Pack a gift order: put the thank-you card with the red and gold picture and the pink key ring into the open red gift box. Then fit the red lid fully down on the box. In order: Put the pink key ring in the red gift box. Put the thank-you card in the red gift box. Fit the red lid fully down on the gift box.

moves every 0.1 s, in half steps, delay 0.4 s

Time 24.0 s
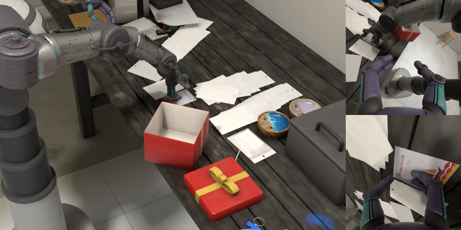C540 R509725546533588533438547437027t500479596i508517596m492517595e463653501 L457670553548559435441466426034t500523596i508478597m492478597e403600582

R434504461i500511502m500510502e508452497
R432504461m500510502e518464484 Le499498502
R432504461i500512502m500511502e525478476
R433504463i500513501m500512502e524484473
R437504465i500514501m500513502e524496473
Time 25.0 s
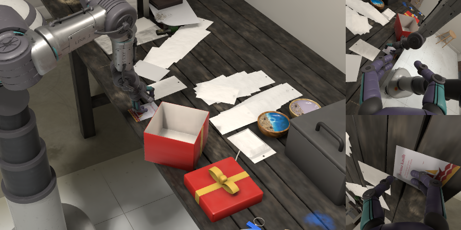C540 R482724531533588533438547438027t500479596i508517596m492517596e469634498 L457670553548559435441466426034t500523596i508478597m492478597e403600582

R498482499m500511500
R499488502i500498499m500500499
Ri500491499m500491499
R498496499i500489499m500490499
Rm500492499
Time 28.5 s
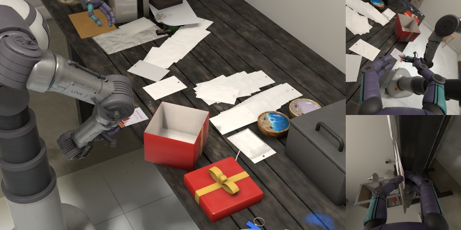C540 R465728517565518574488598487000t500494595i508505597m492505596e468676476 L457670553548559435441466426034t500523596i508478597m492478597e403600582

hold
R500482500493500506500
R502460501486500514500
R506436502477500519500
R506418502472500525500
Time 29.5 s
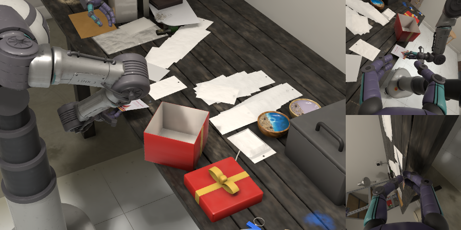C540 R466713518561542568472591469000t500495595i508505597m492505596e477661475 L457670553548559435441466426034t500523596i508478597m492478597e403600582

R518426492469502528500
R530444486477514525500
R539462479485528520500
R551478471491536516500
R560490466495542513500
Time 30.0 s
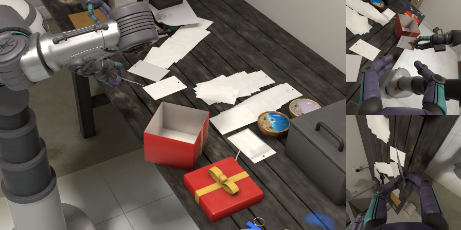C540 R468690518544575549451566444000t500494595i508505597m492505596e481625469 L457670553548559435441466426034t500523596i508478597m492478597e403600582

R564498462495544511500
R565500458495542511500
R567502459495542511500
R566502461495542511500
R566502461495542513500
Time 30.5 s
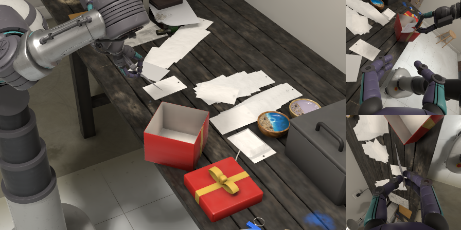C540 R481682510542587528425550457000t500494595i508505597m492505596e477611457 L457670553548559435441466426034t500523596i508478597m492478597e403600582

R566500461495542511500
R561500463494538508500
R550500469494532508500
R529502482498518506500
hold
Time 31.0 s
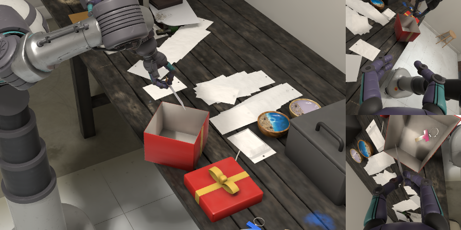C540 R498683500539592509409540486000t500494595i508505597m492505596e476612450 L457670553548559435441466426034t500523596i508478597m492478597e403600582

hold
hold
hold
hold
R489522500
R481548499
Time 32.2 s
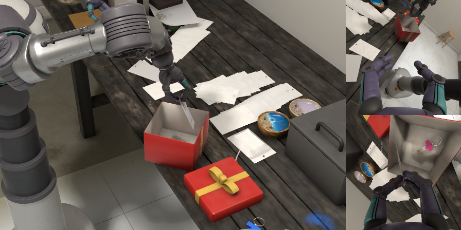C540 R506690493534594498406534506000t500494595i508505597m492505596e479618452 L457670553548559435441466426034t500523596i508478597m492478597e403600582

R498518499
hold
R500500500
hold
Rt500497501i500503501m500503501
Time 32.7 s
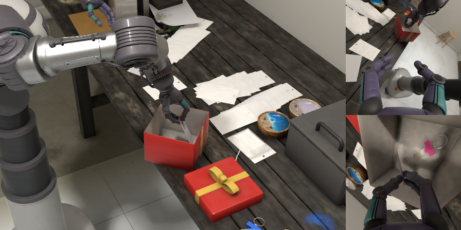C540 R506707493534594498406534506000t500494595i508505597m492505596e482627456 L457670553548559435441466426034t500523596i508478597m492478597e403600582

Rt500492501i500507500m500506501
Rt500489500i500510500m500509500
Rt500489500i500511500m500511500
Rt500491500i500511500m500511500
Ri500507500
hold
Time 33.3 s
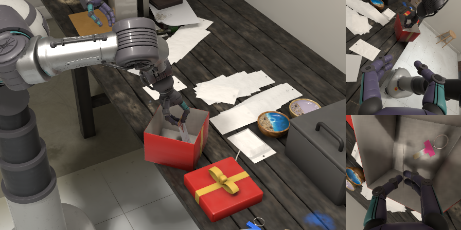C540 R506708493534594498406534506004t500492596i508507597m492507597e482627456 L457670553548559435441466426034t500523596i508478597m492478597e403600582

hold
R500494500
R500466500
R502438496
R506428485497496503500
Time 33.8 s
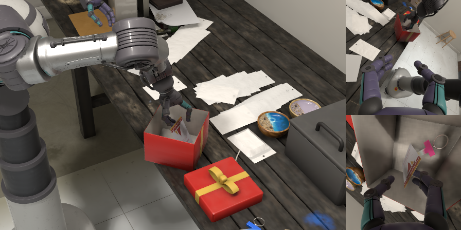C540 R506708493534594498406534506028t500480596i508519597m492519597e482627456 L457670553548559435441466426034t500523596i508478597m492478597e403600582

R513432473491490505500
R526458454483478510500
R538486436474464515500
R545502423470458516500
R546506422469458517500
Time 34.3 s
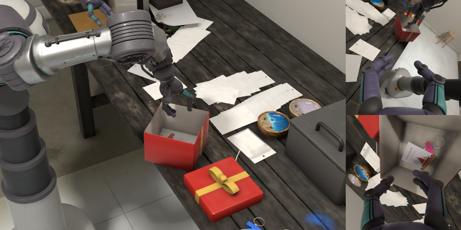C540 R506698492534594498406534505030t500479596i508520597m492520597e480620452 L457670553548559435441466426034t500523596i508478597m492478597e403600582

R542508426469458517500
R537512431470458516500
R536522435476468512500
R534532440484478508500
R523540455491488505500
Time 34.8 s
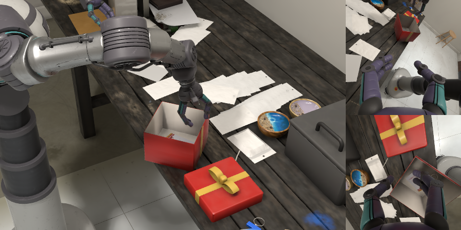C540 R517692474523596484407518468030t500479596i508520597m492520597e479620444 L457670553548559435441466426034t500523596i508478597m492478597e403600582

R513542473
R507528488
R503512497
hold
R500500500
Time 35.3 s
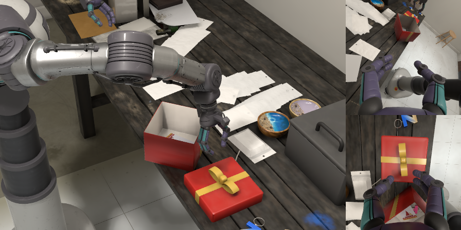C540 R526699457519594472417500444030t500479596i508520597m492520597e480627443 L457670553548559435441466426034t500523596i508478597m492478597e403600582

hold
hold
R503524493
R507548488
R508550486
R507542488
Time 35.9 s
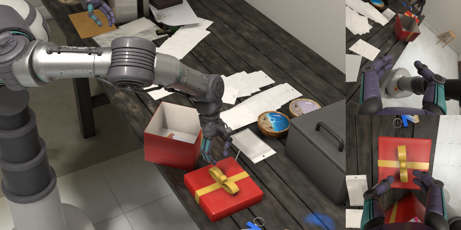C540 R527703456519594472417500444030t500479596i508520597m492520597e481630444 L457670553548559435441466426034t500523596i508478597m492478597e403600582

R506534490
R504526491
R502516494
hold
hold
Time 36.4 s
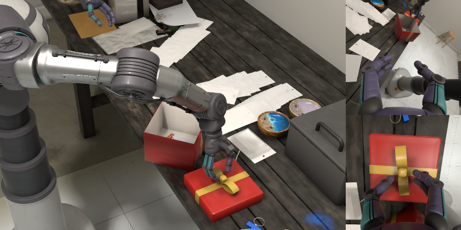C540 R529714453519594472417500444030t500479596i508520597m492520597e482638446 L457670553548559435441466426034t500523596i508478597m492478597e403600582

hold
Rt500504500i500496500m500496500
Rt500505500i500495500m500495500
Rt500505500i500495500m500495500
Rt500506500i500495500m500495500
Rt500505500i500495500m500495500
Rt500506500i500495500m500495500
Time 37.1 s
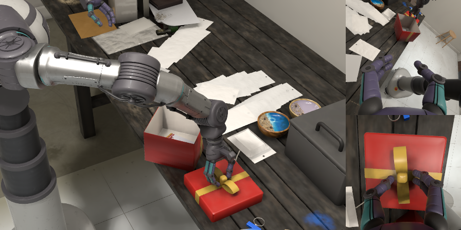C540 R529717452519594472417500444027t500481596i508518597m492519597e482641447 L457670553548559435441466426034t500523596i508478597m492478597e403600582

Rt500502500i500495500m500495500
Rt500500499i500499500m500495500
Rt500503499i500497499m500499500
Rt500509497i500495498m500497498
Rt500513495i500492497m500494497
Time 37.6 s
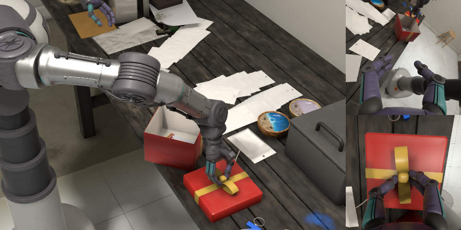C540 R529717452519594472417500444014t500487597i508513597m492512597e482641447 L457670553548559435441466426034t500523596i508478597m492478597e403600582

Rt500514494i500490496m500492496
R500486500500498500500m500491497
R500464500500494500500t500512495
R500438500500490500500
R500414500500486500500
R497400503500482500500
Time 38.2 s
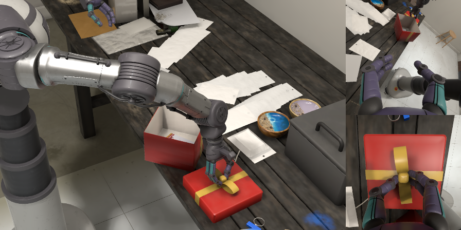C540 R529717452519594472418500443012t500489596i508512597m492511597e482641447 L457670553548559435441466426034t500523596i508478597m492478597e403600582

R493396506500480500500
R491416511500474500500
R489452517500462500500
R486480518500452500500
R483492519500448500500
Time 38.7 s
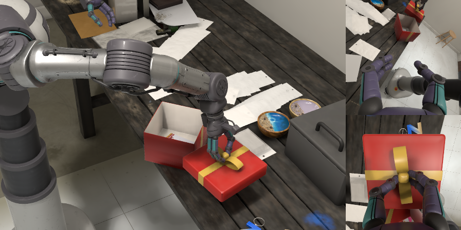C540 R529696452523594475426500433012t500489596i508512597m492511597e479628439 L457670553548559435441466426034t500523596i508478597m492478597e403600582

R482496523500450500500
R481498525500450500500
R481500525500448500500
R480500526500448500500
R480500526500450500500
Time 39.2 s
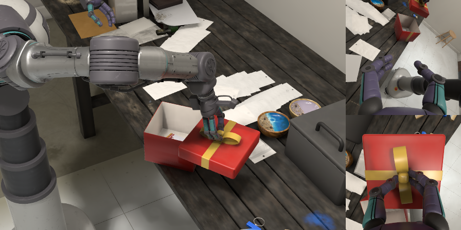C540 R525686457531594486458500409012t500489596i508512597m492511597e474621432 L457670553548559435441466426034t500523596i508478597m492478597e403600582

R480500526500450500500m500490496
R481498525500450500500
R481498525502450501500
R480500526501448503500
R480500526499448502500
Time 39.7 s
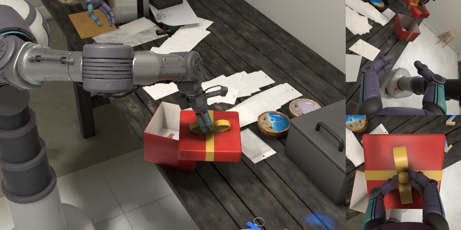C540 R521686464535594500502500400012t500489596i508512597m492511597e472621427 L457670553548559435441466426034t500523596i508478597m492478597e403600582

R480500526500450500500
R480498526500450500500
R481498525500448500500
R481500525500448500500
R481500525500450500500
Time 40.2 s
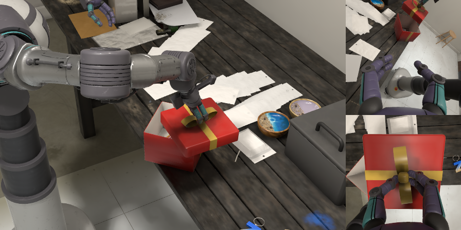C540 R515686471529594517549500413012t500489596i508512597m492511597e471623425 L457670553548559435441466426034t500523596i508478597m492478597e403600582

R483498525500450500500
R484500524500450500500
R487500521500454500500
R484504522500466500500
R480508528502484501500
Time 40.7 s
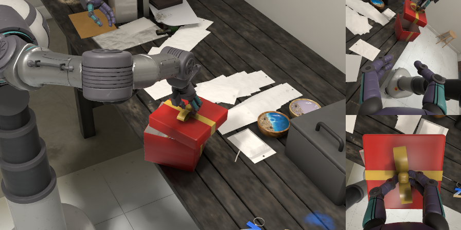C540 R509686479517594529587500450012t500489596i508512597m492511597e471624426 L457670553548559435441466426034t500523596i508478597m492478597e403600582

R480508526
R487504516500500500500
hold
hold
R500500500
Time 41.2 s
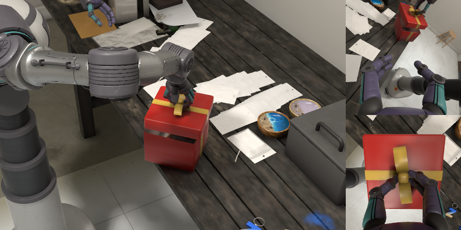C540 R505687486507594534598500478012t500489596i508512597m492511597e474625429 L457670553548559435441466426034t500523596i508478597m492478597e403600582

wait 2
R501506498499502497500
R499514497499506497500
R499516497499508497500t500511496
R501514498499506497500
R500514500501504498500
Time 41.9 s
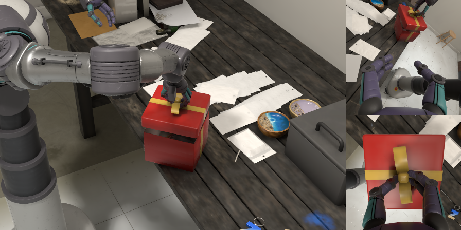C540 R504688488507594534598500478012t500489596i508512597m492511597e474624430 L457670553548559435441466426034t500523596i508478597m492478597e403600582

R498514499
R498512499
R500512500
R500518500
R500526500
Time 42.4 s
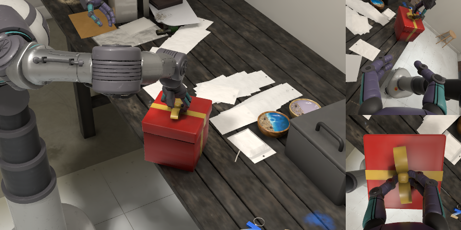C540 R504692487511594532596498473012t500488596i508512597m492511597e475625431 L457670553548559435441466426034t500523596i508478597m492478597e403600582

R500528500
R500526500
R498516499
hold
R501500498
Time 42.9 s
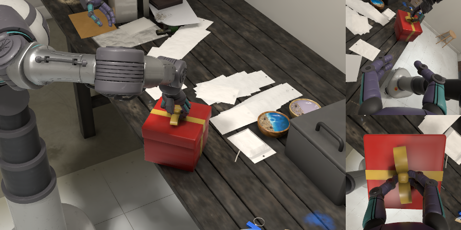C540 R504697487511594533596498473012t500488596i508512597m492511597e476627432 L457670553548559435441466426034t500523596i508478597m492478597e403600582

R501498498
R500498500
hold
hold
Rt500509497i500493498m500493497
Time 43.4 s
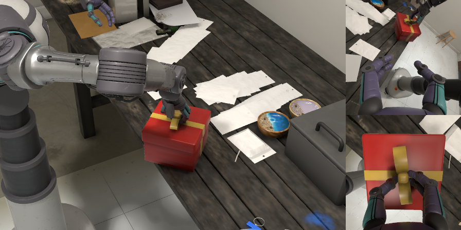C540 R504700487511594533596498473012t500488596i508512597m492510596e477628433 L457670553548559435441466426034t500523596i508478597m492478597e403600582

Rt500503499i500498499m500498499
Rt500499500i500501500m500501500
hold
Rt500499500i500501500m500501500
Rt500499500
Rt500497500i500503500m500503500
Rt500493500i500506500m500506500
Rt500494499m500506500
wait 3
R499496497m500501500
R497478492
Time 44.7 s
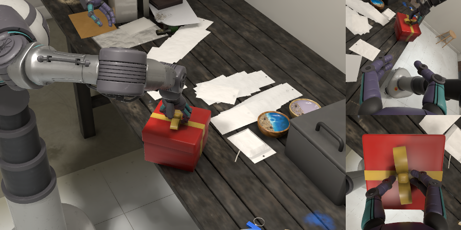C540 R504700487511594533596498473023t500482597i508517597m492516597e477628433 L457670553548559435441466426034t500523596i508478597m492478597e403600582

R494458484
R493446475497502497500
R491442470492504494500
R491452470486506488500
R492468473482508482500
R492474473480510481500
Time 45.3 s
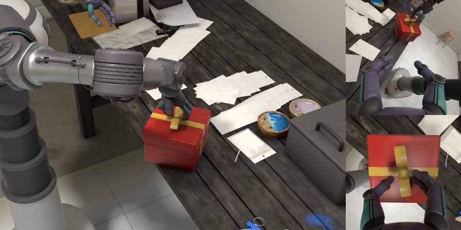C540 R503697486511594533596498473029t500480596i508520597m492519597e475626430 L457670553548559435441466426034t500523596i508478597m492478597e403600582

R493474471478510480500
R491474470479510478500
R493476471480508481500
R496486483488504488500
R498496495495502496500
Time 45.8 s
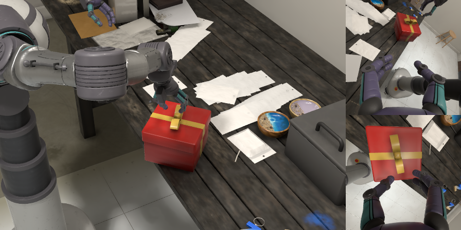C540 R501684477525595518593481468029t500480596i508520597m492519597e469621423 L457670553548559435441466426034t500523596i508478597m492478597e403600582

hold
hold
hold
hold
hold
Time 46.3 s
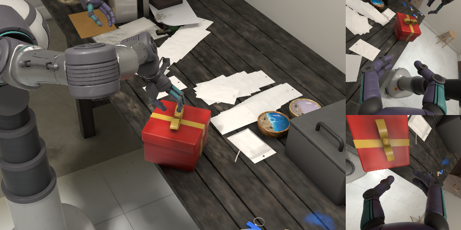C540 R500679472539592504587464466029t500480596i508520597m492519597e466619421 L457670553548559435441466426034t500523596i508478597m492478597e403600582

hold
hold
hold
hold
hold
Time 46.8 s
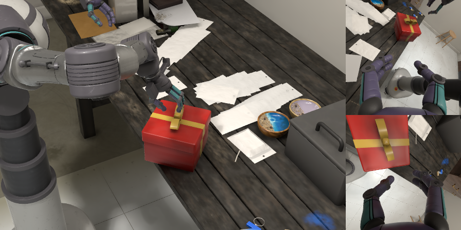C540 R500679472539592503587464466029t500480596i508520597m492519597e466619421 L457670553548559435441466426034t500523596i508478597m492478597e403600582

hold
hold
hold
hold
hold
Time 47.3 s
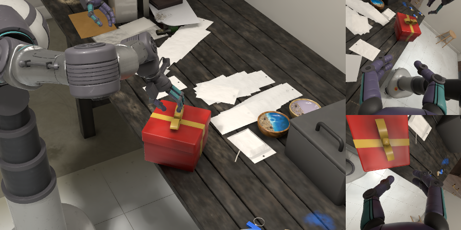C540 R500679472539592503587464466029t500480596i508520597m492519597e466619421 L457670553548559435441466426034t500523596i508478597m492478597e403600582

done
